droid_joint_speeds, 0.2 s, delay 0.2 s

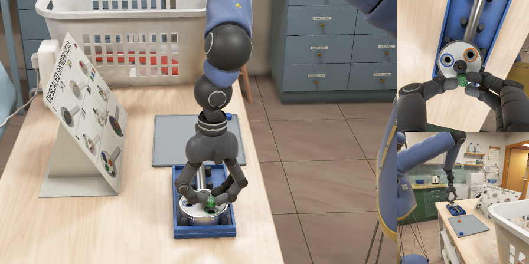R joints 120 2 -110 118 -59 17 -4, 528 168 75, 0 0 -100, -87 -50 0, 12, tips 0 -19 159, 15 15 160, -15 15 161. Torso joints 611. Base. Camera 291 1280 881, 20 -85 -49, -97 -23 0

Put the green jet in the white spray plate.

[-0.04, -0.01, -0.02, -0.01, 0.01, -0.04, -0.01, 1.00, 0.000, 0.000, 0.000, 0.000, 0.000, 0.000, 0.000, 0.000, 0.000, 0.000, 0.000, 0.000, 0.00]
